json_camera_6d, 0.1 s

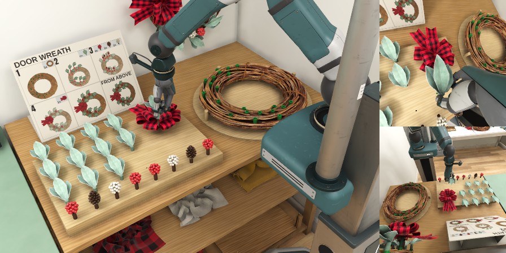R -103 -36 1281, -30 94 13, 45 2 89, 0, tips 17 49 120, 17 70 108, 6 43 74. Base. Camera 940, -3 -77 -64
{"arm": {"position": [-0.103, -0.036, 1.281], "rotation": [-0.842, -0.328, 0.428, 0.446, 0.022, 0.895], "gripper": 0.000, "thumb": [0.017, 0.049, 0.120], "index": [0.017, 0.070, 0.108], "middle": [0.006, 0.043, 0.074]}, "base": [0.000, 0.000, 0.000]}

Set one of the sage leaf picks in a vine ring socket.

{"arm": {"position": [-0.078, -0.071, 1.322], "rotation": [-0.803, -0.366, 0.471, 0.492, 0.040, 0.870], "gripper": 0.000, "thumb": [0.019, 0.056, 0.116], "index": [0.017, 0.068, 0.107], "middle": [0.006, 0.044, 0.075]}, "base": [0.000, 0.000, 0.001]}
